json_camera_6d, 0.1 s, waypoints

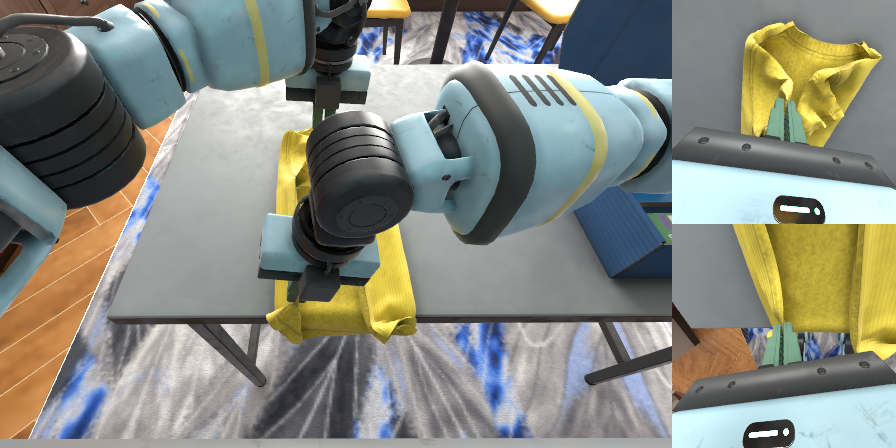R -46 82 401, -29 57 77, 95 12 27, 2. L -22 -144 528, -10 59 80, 99 1 12, 3. Base. Head 0 54. Camera 416, 0 -58 -81
{"right": {"position": [-0.046, 0.082, 0.401], "rotation": [-0.060, -0.815, 0.576, 0.954, 0.124, 0.274], "gripper": 0.002}, "left": {"position": [-0.022, -0.144, 0.528], "rotation": [-0.062, -0.809, 0.585, 0.993, 0.008, 0.117], "gripper": 0.003}, "base": [0.000, 0.000, 0.000], "head": [-0.001, 0.950]}

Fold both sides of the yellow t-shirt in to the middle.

{"right": {"position": [-0.040, 0.087, 0.408], "rotation": [-0.060, -0.817, 0.573, 0.944, 0.140, 0.298], "gripper": 0.003}, "left": {"position": [-0.005, -0.134, 0.543], "rotation": [-0.062, -0.811, 0.582, 0.993, 0.007, 0.116], "gripper": 0.002}, "base": [0.000, 0.000, 0.000], "head": [-0.001, 0.948]}
